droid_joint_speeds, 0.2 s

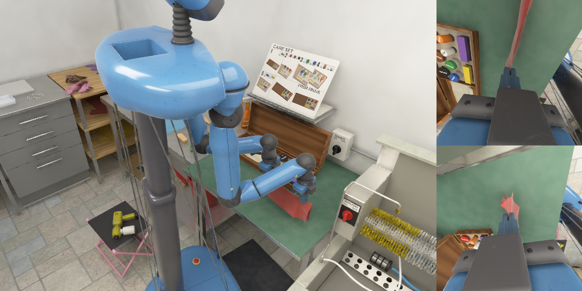R joints 14 -3 118 5 -107 64, 429 -285 1000, 17 4 -99, -96 -24 -17, 2. L joints -51 12 100 -9 -107 -29, 385 -102 1000, 17 4 -98, -96 -24 -18, 2. Torso joints 816. Base. Camera -358 -998 1949, 38 74 -56, 89 -46 0

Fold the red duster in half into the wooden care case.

[-0.45, -0.21, 0.25, -0.04, 0.12, 0.43, 0.94, 0.16, -0.35, 0.50, -0.06, -0.09, -0.21, 1.00, 0.000, 0.000, 0.000, 0.00]
